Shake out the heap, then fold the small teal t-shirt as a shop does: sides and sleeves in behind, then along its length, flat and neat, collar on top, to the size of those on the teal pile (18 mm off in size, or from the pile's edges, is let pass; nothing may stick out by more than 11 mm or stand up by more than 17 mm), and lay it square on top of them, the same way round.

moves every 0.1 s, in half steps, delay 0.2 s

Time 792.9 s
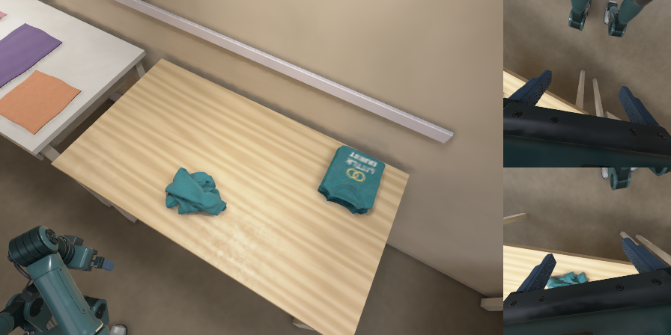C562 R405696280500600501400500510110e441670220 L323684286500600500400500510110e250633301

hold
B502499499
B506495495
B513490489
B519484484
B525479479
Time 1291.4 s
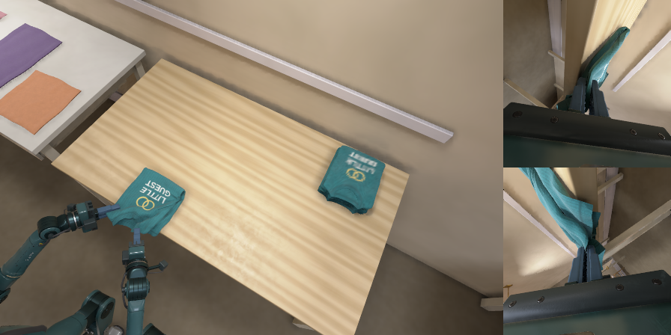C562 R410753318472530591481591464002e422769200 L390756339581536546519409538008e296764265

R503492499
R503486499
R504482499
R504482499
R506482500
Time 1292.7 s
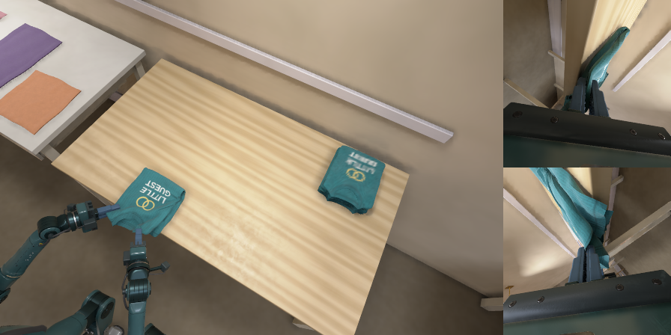C562 R414749316473530591481591464002e424768201 L390756339581536546519409538008e296764265

R511504493498502499500
R513504494
R510504495501502498500
R506502496
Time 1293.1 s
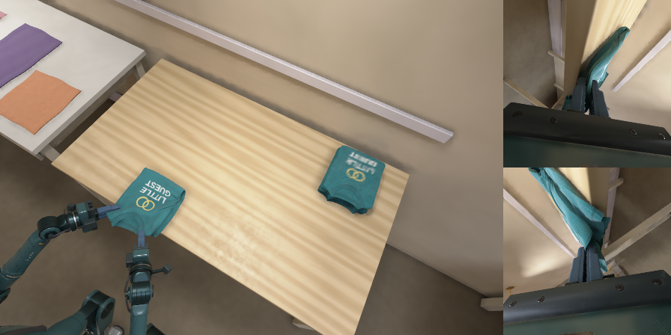C562 R416749315474531592481591464002e424769200 L390756339581536546519409538008e296764265

R503500499
hold
hold
L500500500500500500510
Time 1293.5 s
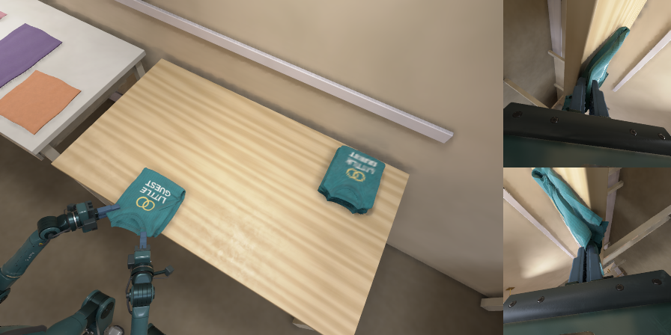C562 R418750314475531592481591464002e425769199 L390756339581536546519409538008e296764265

hold
hold
L500498500
hold
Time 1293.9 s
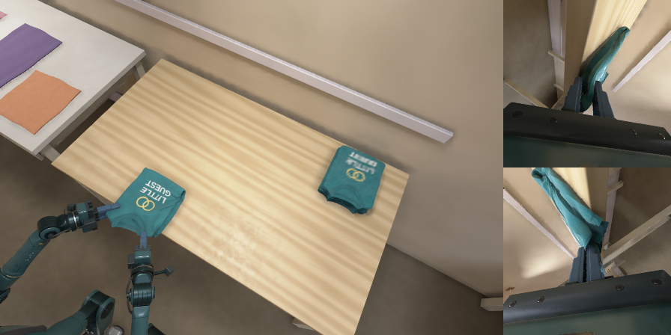C562 R418750314475531592481591464002e425769199 L390756339581536546519409538018e296764265

hold
hold
L501498503
hold
hold
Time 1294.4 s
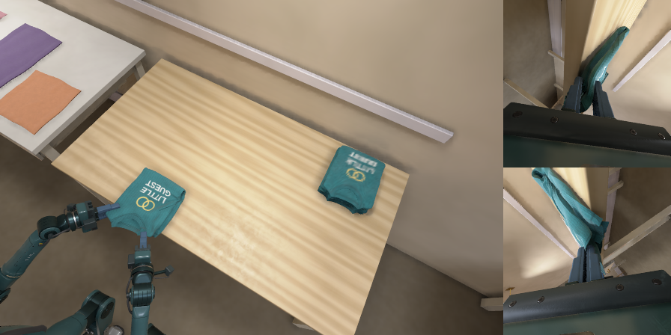C562 R418750314475531592481591464002e425769199 L390755339581536546519409538018e296764265

L500498500500500500510
L499500497
L498502495
L496504494
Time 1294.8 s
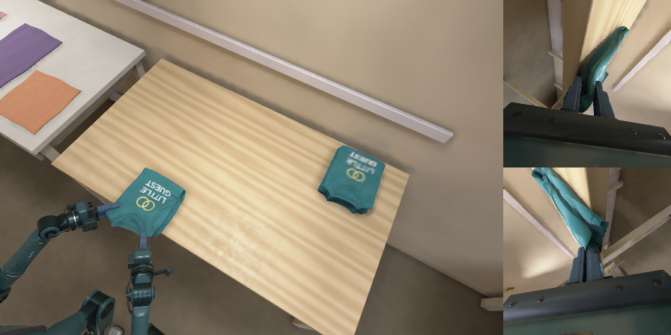C562 R418750314475531592481591464002e425769199 L390755339581536546519409538028e296764265

L498502495500500500522
L497506497
L499510497
L499512497
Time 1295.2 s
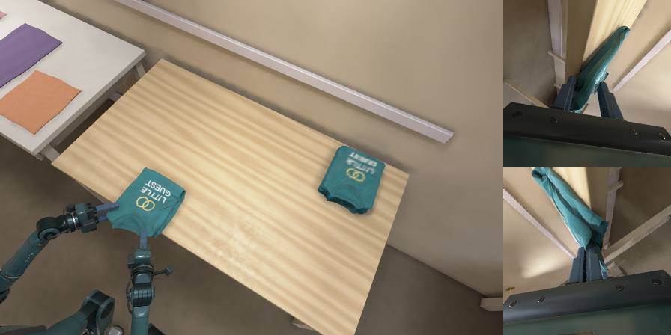C562 R418750314475531592481591464002e425769199 L389756338581536546519409538046e295764264

L501514498500500500522
L499514497
L499514497
L499514497
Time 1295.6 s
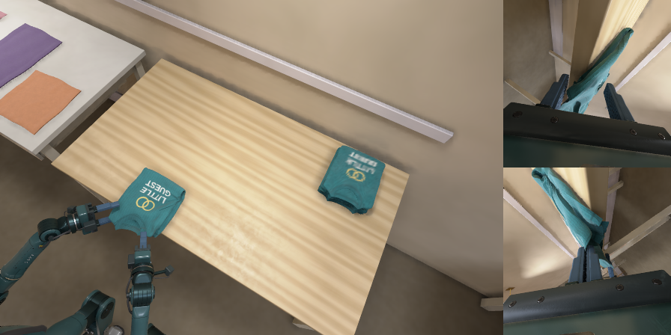C562 R418750314475531592481591464002e425769199 L389759338581536546519409538068e295764262

L498514495500500500488
L490510480
L485506465e477498469
L481504457e473496463
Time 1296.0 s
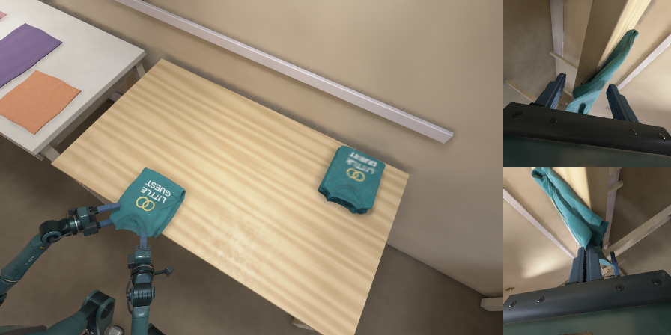C562 R418750314475531592481591464002e425769199 L388761336581536546519409538060e293765259

L482504455e474496461
L481504457e476498460
L484504460e479496463
L490504475
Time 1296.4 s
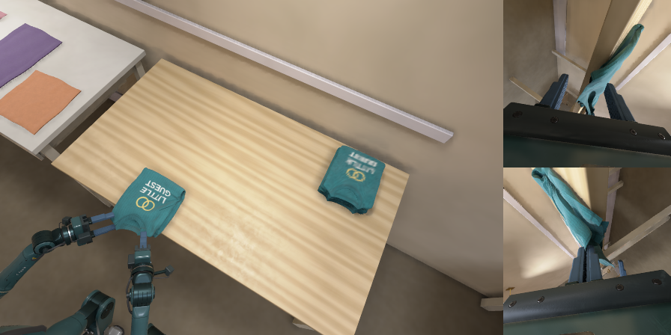C562 R418750314475531592481591464002e425768198 L385762328581536546519409538060e289764253

hold
L500500500
hold
L503500499500500500475
R501492503502498501500 L514500490503504497500
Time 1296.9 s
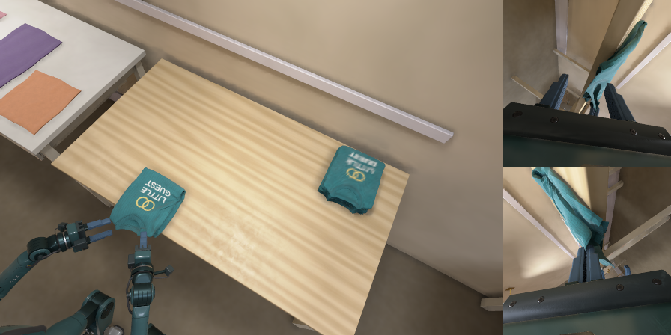C562 R418750314475531592481591464002e425769199 L383763323581536546519409538060e286763248

R502484505501496503500 L526502480506506494500
R504482508501494503500e525496513 L532502475507508492500
R506482508502494501500 L533502473509508493500
R504482506504494501500 L532502475509510493500
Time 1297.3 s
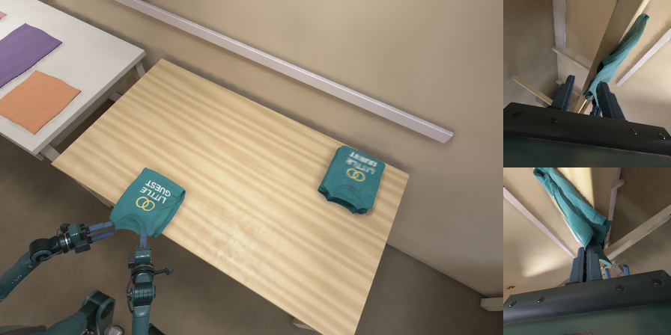C562 R418748315473530592481591464002e428768200 L387763320583533545518408534035e287764246

R504480506504494501500 L532502475507510492491
R504482508504494501500 L534500487507508492500
R504482508504494501500 L537498496506506494500e516504521
R504484508502494501500 L540496501504506495500e519506526
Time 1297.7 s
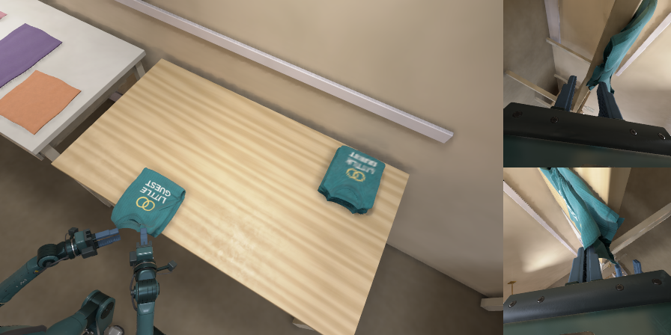C562 R419744316469528591482592465002e431767203 L394763315588525541514405528029e288764247

R504484508502494501500 L537496503503506497500e521506524
R504484508504494501500 L537496503506506496500e522504523
R504486508503494503500 L536496500506506496500e520502522
R502490505 L522500499
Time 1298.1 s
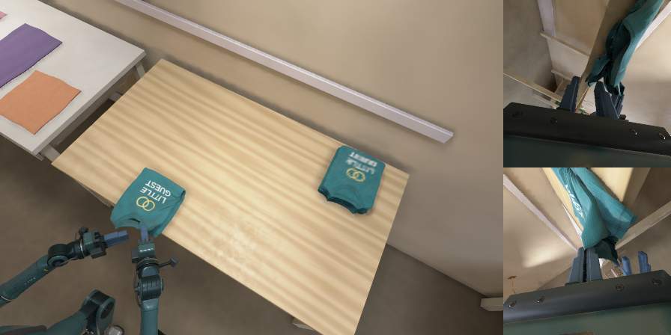C562 R420740318465526590483593466002e435766206 L402762316590521538512404523026e293765252

L506500500
L500500500
hold
hold
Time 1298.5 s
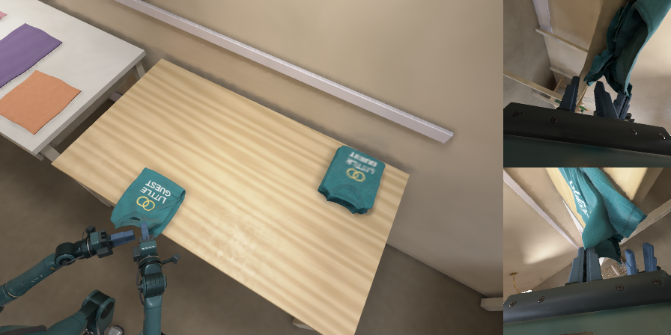C562 R420739319462525589482593467002e436765207 L406762316591519536511403521026e295766254

R499500496
R500500489
R500502487
R500502489
R498500489
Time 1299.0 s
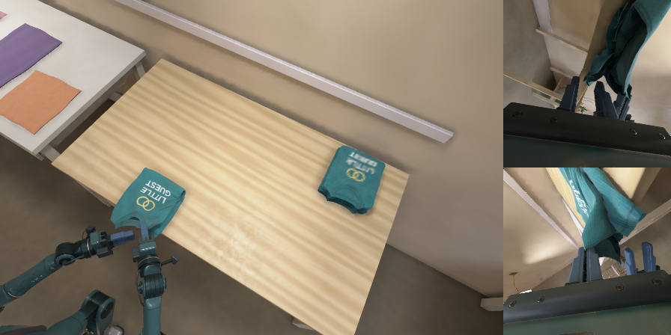C562 R420739317463525589482593467002e436766205 L406762316591519536511403521026e295766254

R498498489
hold
hold
hold
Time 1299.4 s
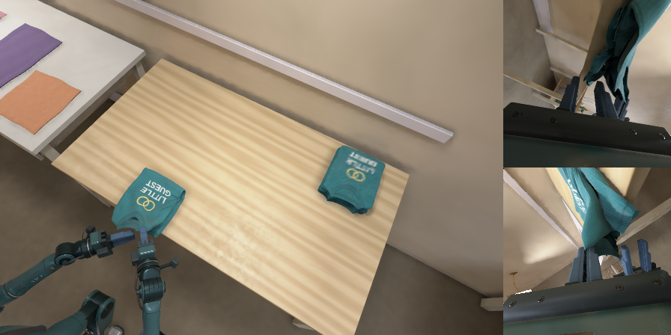C562 R420739315463525589482593467002e435766204 L406762316591519536511403521026e295766254

L506498502500500500522
L509496503
L512494502
L512494502
L512494502
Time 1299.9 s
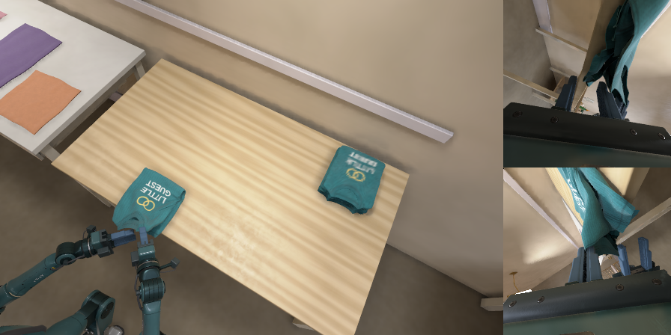C562 R420739315462525589482593467002e435766204 L407762316591519536511403521043e297766254

L511496504
L513496505
L514498507
L516500508
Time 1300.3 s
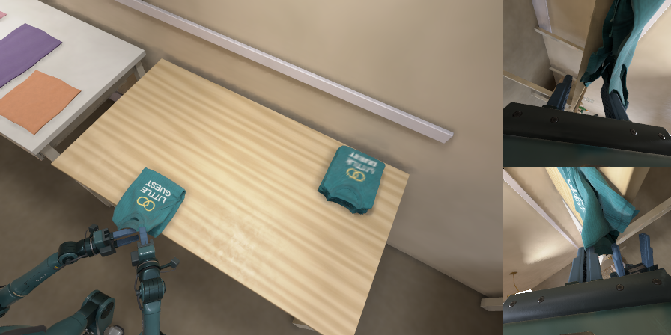C562 R420739315462525589482593467002e435766204 L410761317591519536511403521048e300767255

L516500508
L514498507
L513498507500500500482
L507494505
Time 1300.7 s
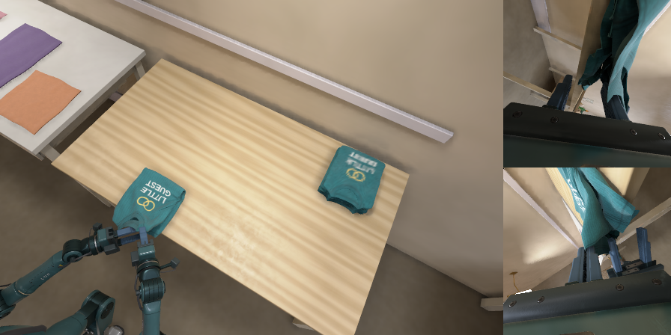C562 R420739315462525589482593467002e435766204 L413760318591518536511403521048e304767256

L502488501
L499482497
L499482497500500500492
L498486499
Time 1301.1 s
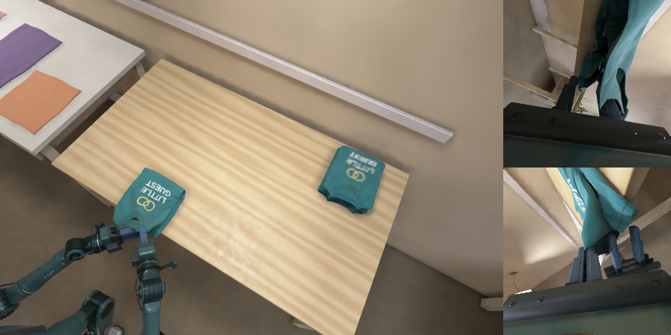C562 R420739315462525589482593467002e435766204 L414759319591519536511403521030e305768256

L500486500
L500488500e500500506
L500490500
R500500500 L500494500
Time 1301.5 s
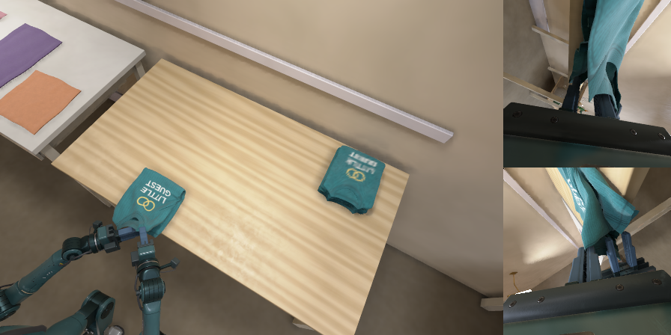C562 R420739315462525589482593467002e435766204 L414755319591519536511403521022e306768256

hold
hold
hold
L501500503500500500497
L504502506
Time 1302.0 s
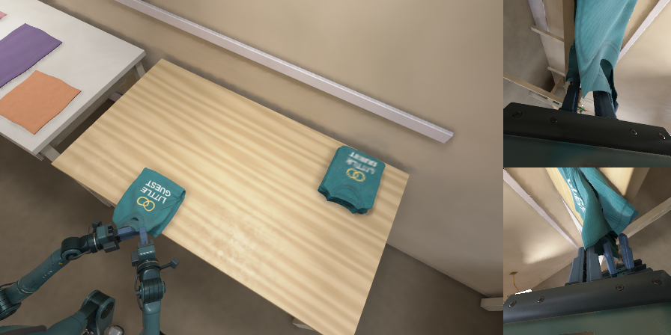C562 R420739315462525589482593467002e435766204 L414754319591519536511403521022e306768257

L506502508
L504502508
L504502508
L504502508
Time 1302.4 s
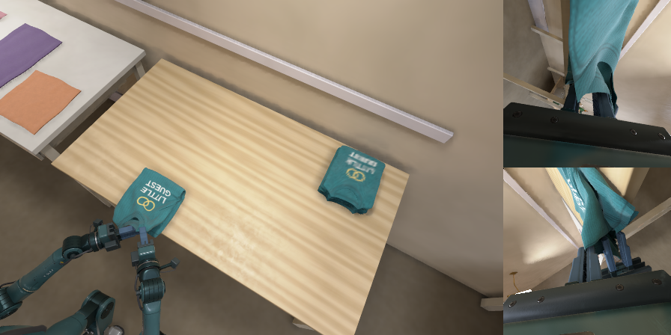C562 R420739315462525589482593467002e435766204 L415755320591519536511403521019e307768258

L504502506
L504502506
hold
hold
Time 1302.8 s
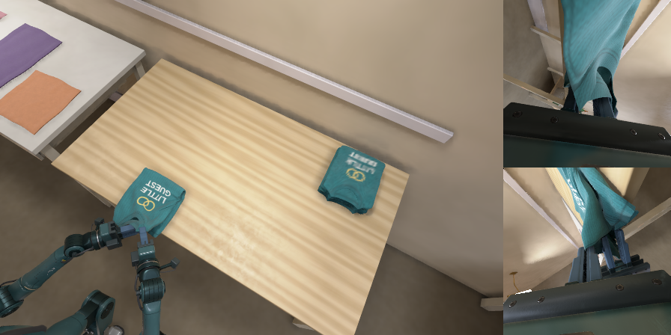C562 R420739315462525589482593467002e435766204 L416755322591519536511403521019e308767259

L500500500
hold
L500500500500500500507
L498500495
L493502489
L491502488
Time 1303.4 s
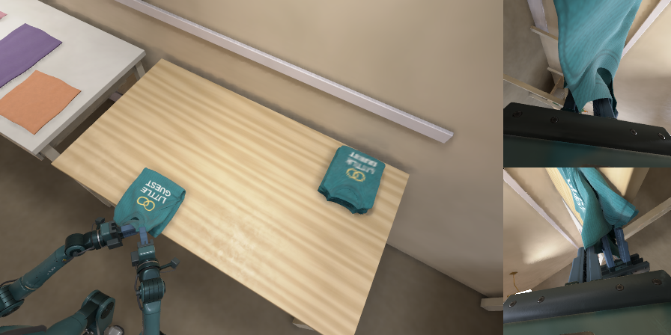C562 R420739315462525589482593467002e435766204 L416755322591519536511403521021e308767259

L491502488
L493502489
L493504489500500500506
L496506492
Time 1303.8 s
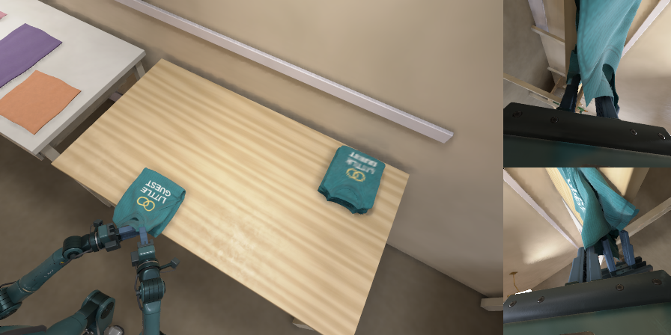C562 R420739315462525589482593467002e435766204 L414755319591519536511403521026e306768256

L499508497
L501508498
L500508500
L501506503
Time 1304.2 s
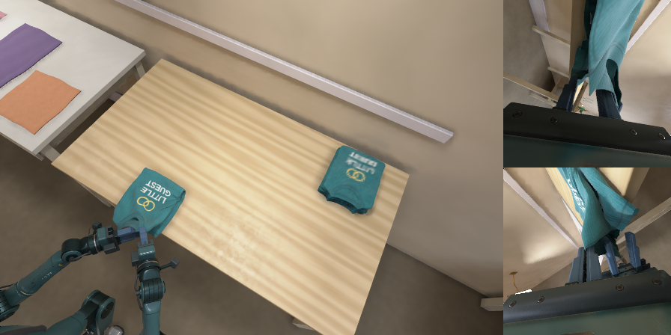C562 R420739315462525589482593467002e435766204 L414757318591519536511403521032e305768255

L504502506
L506500508
L504500508
L504498508
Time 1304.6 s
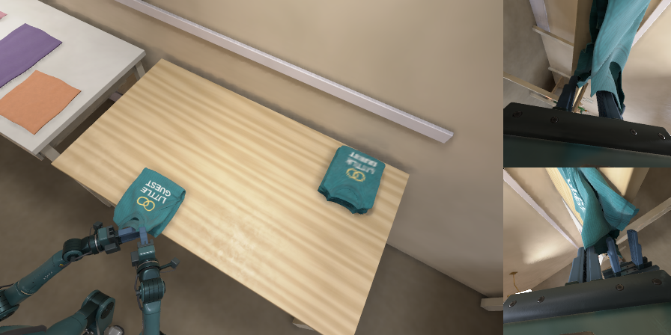C562 R420739315462525589482593467002e435766204 L414758319591519536511403521032e306768256

L504498508
L506500506
L504502506
L503500503
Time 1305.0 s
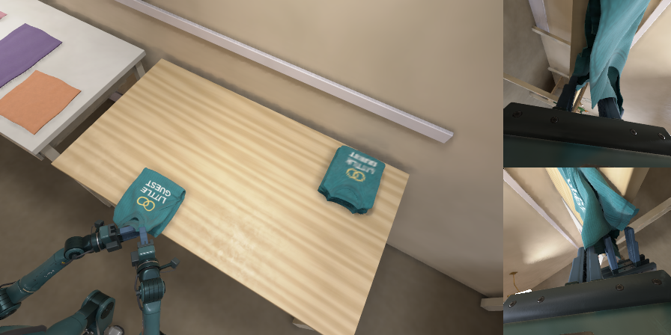C562 R420739315462525589482593467002e435766204 L415757320591519536511403521032e307768258

hold
hold
L501500503500500500495
L502498505500500500490
L501496503500500500490
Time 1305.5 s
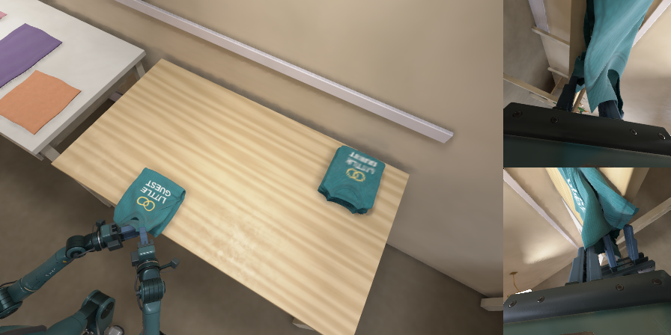C562 R420739315462525589482593467002e435766204 L416758321591519536511403521032e307768258

L498494499500500500490e496498505
L499494497
hold
L500500500500500500503
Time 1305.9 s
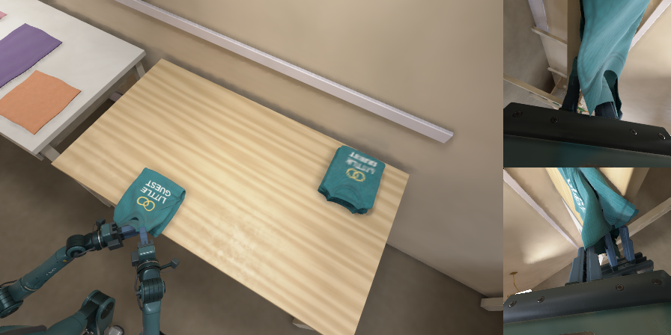C562 R420739315462525589482593467002e435766204 L416757321591519536511403521016e307767259

L500500500500500500494
L500500500500500500492
L500500500500500500494
hold
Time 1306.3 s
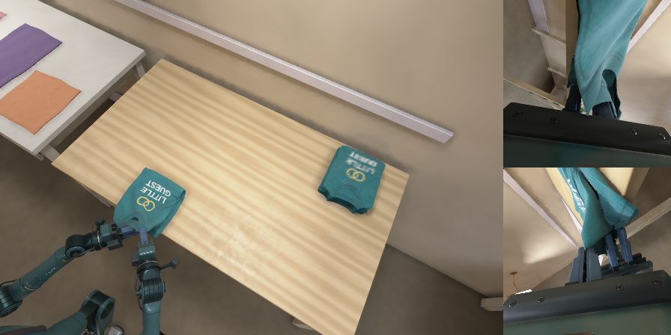C562 R420739315462525589482593467002e435766204 L416756321591519536511403521008e307767259

L498500499500500500495
hold
hold
hold
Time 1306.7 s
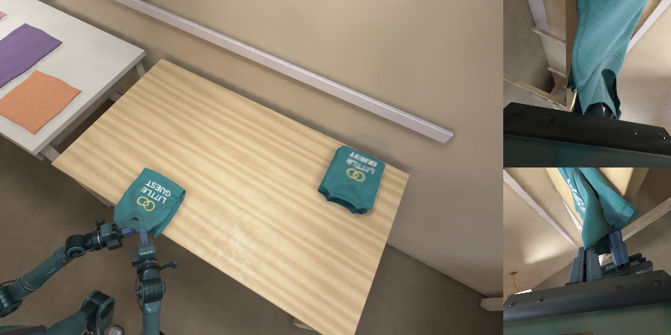C562 R420739315462525589482593467002e435766204 L416756321591519536511403521000e307767259

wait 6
L499500496500500500518
L497500490
L494500487
L494502487
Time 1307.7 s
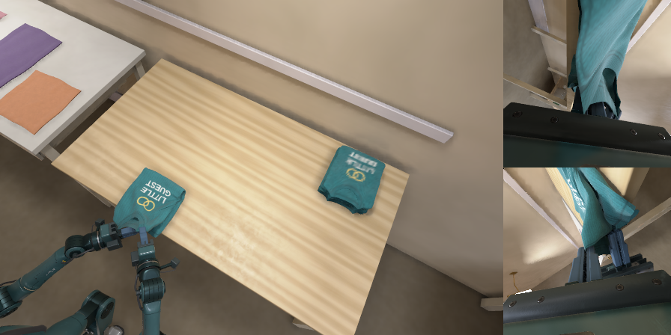C562 R420739315462525589482593467002e435766204 L415756320591519536511403521011e307767258

L494502487
L496502488500500500516
L499504491
L504506495
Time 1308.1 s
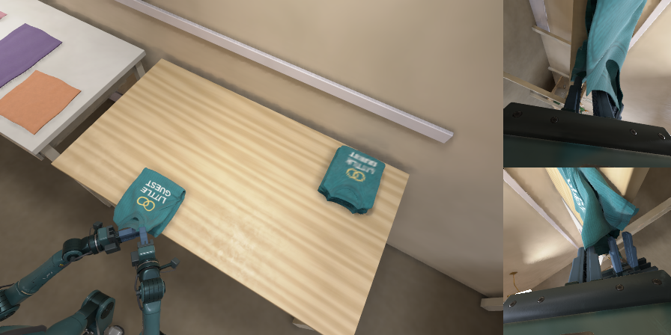C562 R420739315462525589482593467002e435766204 L414757317591519536511403521027e305768255

L505506498
L505506498
L506504502
L504500506
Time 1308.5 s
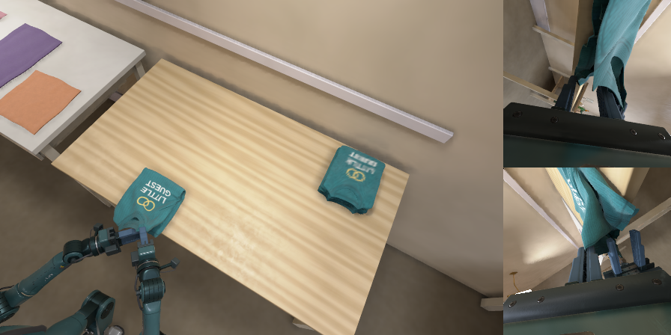C562 R420739315462525589482593467002e435766204 L415758317591519536511403521034e306768254

L506498508
L506500508
L506500508
L504498508
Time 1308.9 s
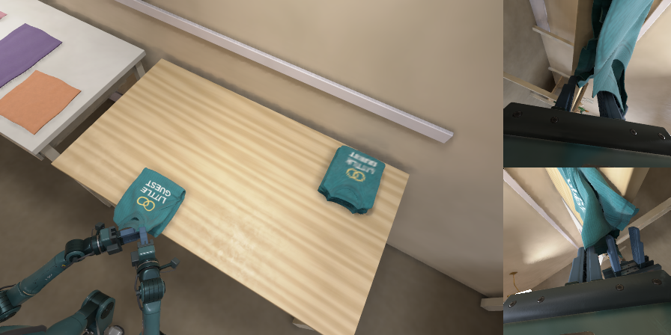C562 R420739315462525589482593467002e435766204 L416758318591519536511403521034e307768256

L504498508
L504500508
hold
L502500501
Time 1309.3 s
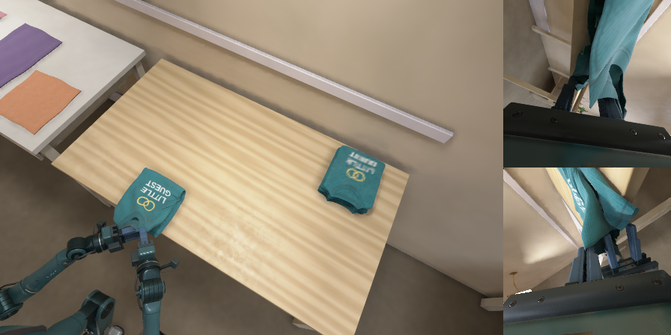C562 R420739315462525589482593467002e435766204 L417758320591519536511403521034e308768257

hold
hold
L499500502500500500497
L501500503
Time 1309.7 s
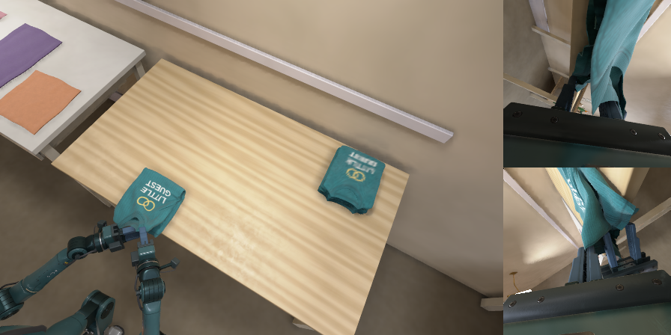C562 R420739315462525589482593467002e435766204 L417758320591519536511403521034e308768257

L503500503
L505502504
L502502505500500500490
L501502503500500500490
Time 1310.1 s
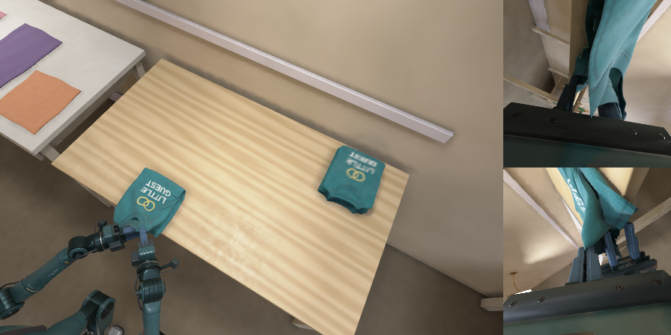C562 R420739315462525589482593467002e435766204 L418758321591519536511403521031e309768258

L500502500500500500490
L501502498500500500490
L501502498500500500490
L500502500500500500490
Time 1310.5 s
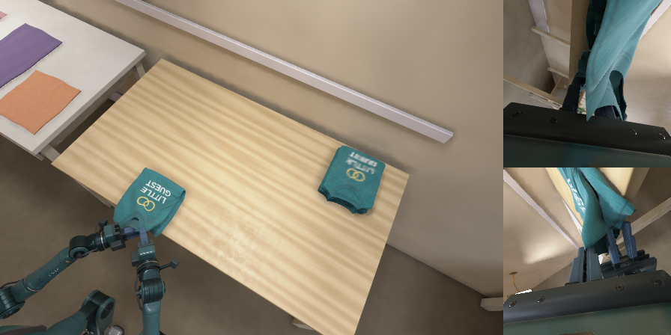C562 R420739315462525589482593467002e435766204 L418758321591519536511403521021e309768258

L498502499
L498502499
L500502500500500500503
L500502500
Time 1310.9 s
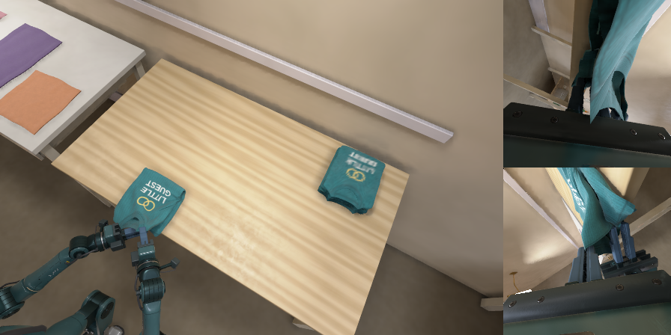C562 R420739315462525589482593467002e435766204 L418759321591519536511403521011e309768258

L501502498
hold
L500502500
L500502500500500500493
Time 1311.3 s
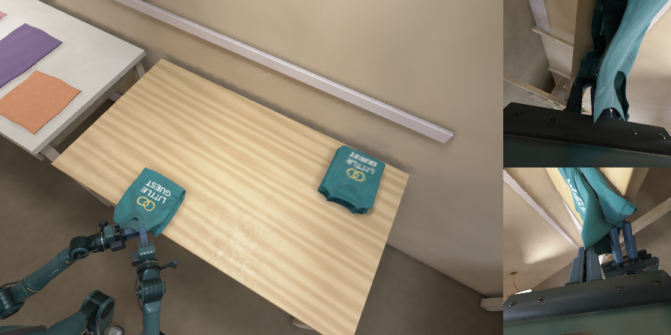C562 R420739315462525589482593467002e435766204 L418759320591519536511403521014e309768258

L498502499500500500493
hold
L500500500500500500495
hold
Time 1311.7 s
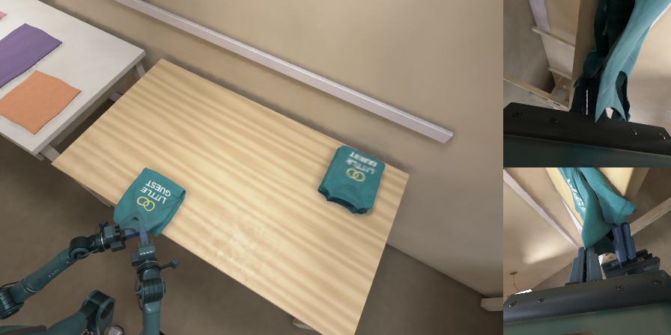C562 R420739315462525589482593467002e435766204 L418760320591519536511403521005e308768257

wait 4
L500502500
hold
Le494498506
L498502499
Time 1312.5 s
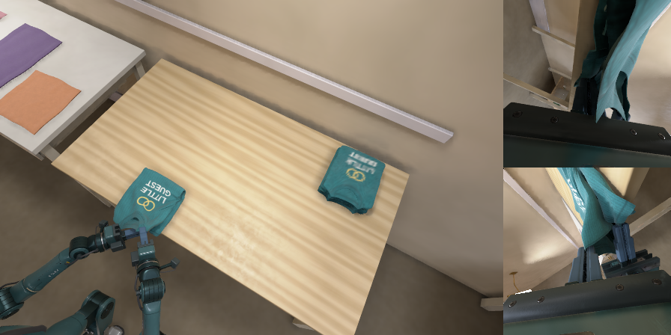C562 R420739315462525589482593467002e435766204 L418760320591519536511403521002e308768258

L498502499
hold
L500502500
hold
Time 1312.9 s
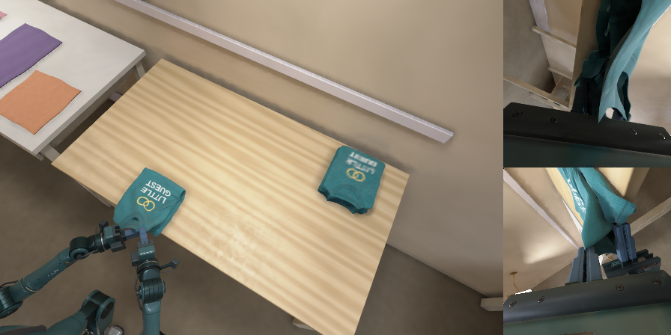C562 R420739315462525589482593467002e435766204 L417760320591519536511403521002e307767258

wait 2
L499498497
L497494497
L495492496
L493492495
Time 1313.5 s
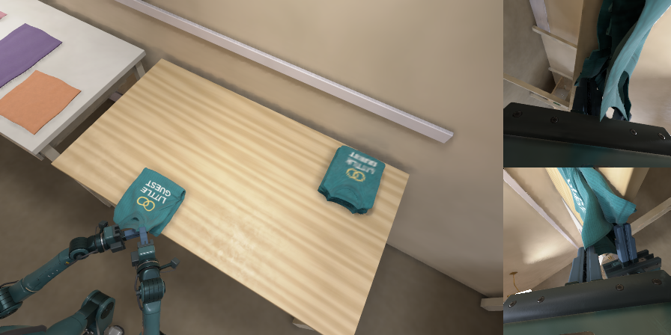C562 R420739315462525589482593467002e435766204 L417760320591519536511403521002e307768258

L493494495
L495494496
L495494496
L495494496
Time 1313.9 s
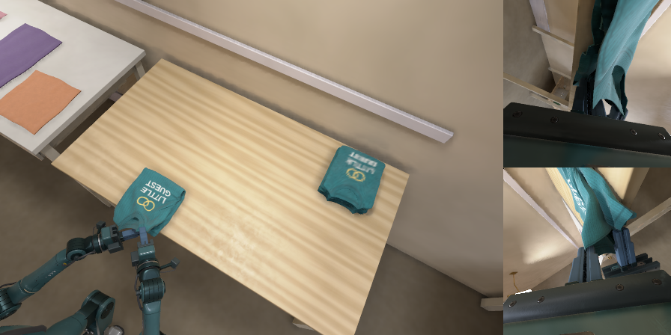C562 R420739315462525589482593467002e435766204 L416758319591519536511403521002e306768257

L494494498
L493494502
L490494503
L490494503
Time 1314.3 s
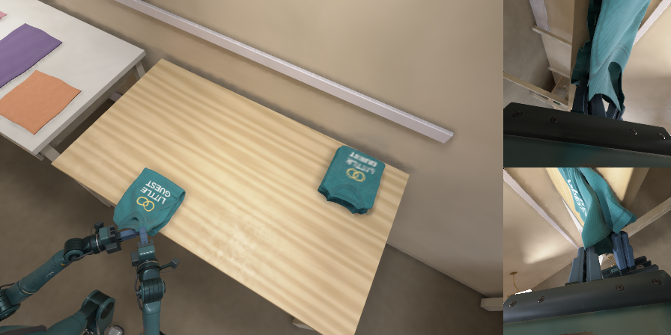C562 R420739315462525589482593467002e435766204 L415757319591519536511403521002e306768256

L492494504
L492494506
L492494506
L492494504
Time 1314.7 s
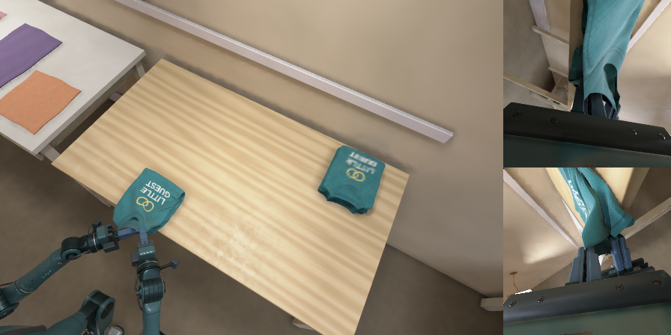C562 R420739315462525589482593467002e435766204 L413756319591519536511403521002e305767257

hold
L498498499
hold
hold
